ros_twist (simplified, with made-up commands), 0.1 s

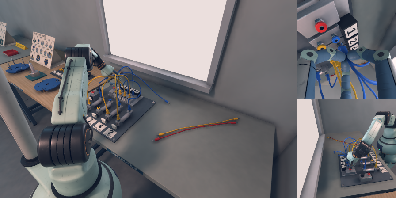R 549 351 111, 31 -52 -79, 54 -59 60, 5, tips 0 -11 131, 10 5 134, -9 3 133. Base. Camera -118 -371 693, 65 46 -60, 57 -82 -1

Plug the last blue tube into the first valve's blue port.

twist: {linear: {x: -0.004, y: 0.002, z: -0.005}, angular: {x: 0.16, y: 0.44, z: 0.00}}
gripper: {position: 0.000}
thumb: {thumb_x: 0.000, thumb_y: 0.000, thumb_z: 0.000}
index: {index_x: 0.000, index_y: 0.000, index_z: 0.000}
middle: {middle_x: 0.000, middle_y: 0.000, middle_z: 0.000}
cmd_vel: {linear: {x: 0.000, y: 0.000}, angular: {z: 0.00}}
